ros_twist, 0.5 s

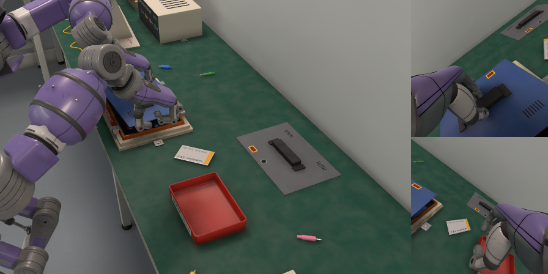R 572 -164 151, 0 0 -100, 94 35 0, 18, tips 17 24 106, 17 70 107, 6 44 74, -10 40 66. L 500 118 75, 0 0 -100, -93 -36 0, 19, tips 17 -28 124, 19 -63 125, 4 -62 125, -12 -61 121. Base. Camera 647 -1016 768, 3 80 -61, 100 -5 -2

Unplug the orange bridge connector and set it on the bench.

right_twist: {linear: {x: -0.009, y: 0.041, z: -0.007}, angular: {x: 0.00, y: 0.00, z: 0.00}}
right_gripper: {position: 0.018}
right_thumb: {thumb_x: 0.000, thumb_y: 0.000, thumb_z: 0.000}
right_index: {index_x: 0.000, index_y: 0.000, index_z: 0.000}
right_middle: {middle_x: 0.000, middle_y: 0.000, middle_z: 0.000}
right_ring: {ring_x: 0.000, ring_y: 0.000, ring_z: 0.000}
left_twist: {linear: {x: 0.007, y: 0.026, z: 0.029}, angular: {x: 0.00, y: 0.00, z: 0.00}}
left_gripper: {position: 0.005}
left_thumb: {thumb_x: -0.005, thumb_y: 0.011, thumb_z: 0.008}
left_index: {index_x: 0.000, index_y: -0.009, index_z: 0.005}
left_middle: {middle_x: 0.000, middle_y: -0.002, middle_z: 0.000}
left_ring: {ring_x: 0.000, ring_y: 0.000, ring_z: 0.000}
cmd_vel: {linear: {x: 0.000, y: 0.000}, angular: {z: 0.000}}
